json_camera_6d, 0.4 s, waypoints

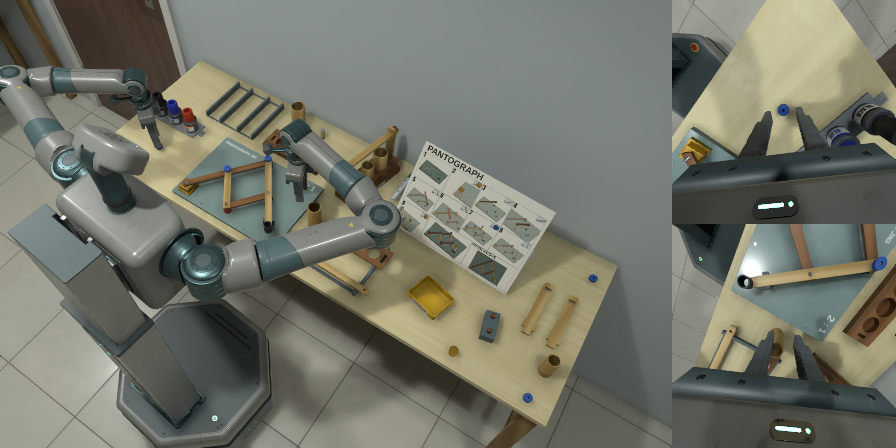R -105 -97 1740, 0 55 84, 21 -82 53, 36. L -626 -297 1982, 0 56 83, -31 -79 53, 44. Base. Camera 1534, 0 -55 -83
{"right": {"position": [-0.105, -0.097, 1.740], "rotation": [-0.978, -0.172, 0.115, 0.207, -0.820, 0.534], "gripper": 0.036}, "left": {"position": [-0.626, -0.297, 1.982], "rotation": [-0.952, 0.255, -0.172, -0.307, -0.791, 0.529], "gripper": 0.044}, "base": [0.000, 0.000, 0.000]}

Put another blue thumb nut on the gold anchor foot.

{"right": {"position": [-0.018, 0.006, 1.630], "rotation": [-0.993, -0.097, 0.061, 0.115, -0.825, 0.554], "gripper": 0.036}, "left": {"position": [-0.624, -0.289, 1.996], "rotation": [-0.893, 0.375, -0.248, -0.449, -0.746, 0.491], "gripper": 0.044}, "base": [0.000, 0.000, 0.000]}
